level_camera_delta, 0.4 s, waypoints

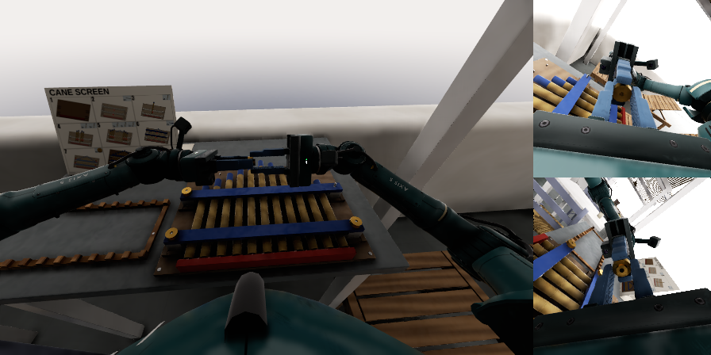R -24 236 313, -100 -1 -8, -2 -91 42, 25. L -42 235 311, 100 0 7, 6 -42 -90, 25. Base. Head -4 42. Camera 429, 0 67 74, 100 0 0

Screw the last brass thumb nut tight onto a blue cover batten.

R500500500500500500517 L500500500500500500475 B500500500
